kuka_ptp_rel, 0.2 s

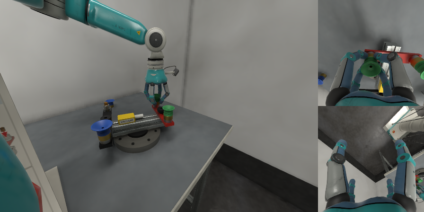R joints 95 66 -68 85 -75 105 132, 491 -311 360, 0 0 -100, 0 100 0, 126, tips 0 -73 123, 72 0 123, 0 72 123, -72 0 123. L joints 77 72 -89 98 -86 68 -27, 467 358 105, 1 -1 -100, 37 -93 2, 23, tips 0 18 122, 18 0 122, 0 -19 122, -19 0 122. Torso joints 511. Base. Head 41 25. Camera 144 60 288, 68 60 -43, 66 -75 0

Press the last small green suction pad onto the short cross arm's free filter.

R: PTP_REL {A1 0.03, A2 -0.10, A3 -0.02, A4 -0.11, A5 -0.02, A6 0.03, A7 0.00}
L: PTP_REL {A1 -0.49, A2 -0.37, A3 -0.12, A4 -0.43, A5 -0.29, A6 -0.46, A7 -0.11}
L: GRIP(8.3)
L: SET_thumb({thumb_x 0.0, thumb_y -4.3, thumb_z -3.6})
L: SET_index({index_x -5.3, index_y 0.0, index_z -6.3})
L: SET_middle({middle_x 0.0, middle_y 5.5, middle_z -6.6})
L: SET_ring({ring_x 5.7, ring_y 0.0, ring_z -6.7})
